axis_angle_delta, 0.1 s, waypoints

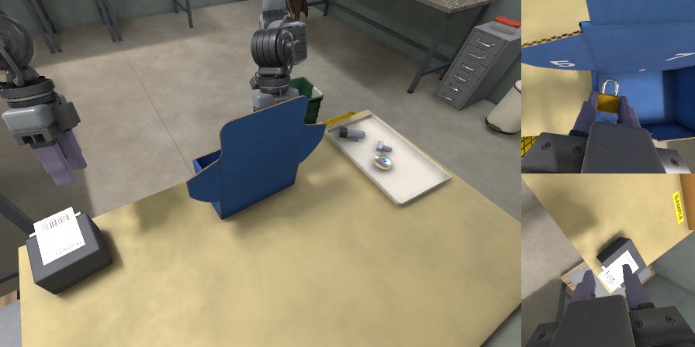R 658 -207 177, 33 8 -94, 94 2 34, 44. L 572 200 112, 39 6 -92, 14 -99 -1, 33. Base. Camera 1028 58 555, -63 14 -76, 17 98 4

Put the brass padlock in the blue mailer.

right position: -0.1 0.0 -0.1
left position: 5.1 -9.5 -0.4; rotation: 0.16 -0.57 0.81 1.0; gripper: 2.4
base: 0.0 0.0 0.0
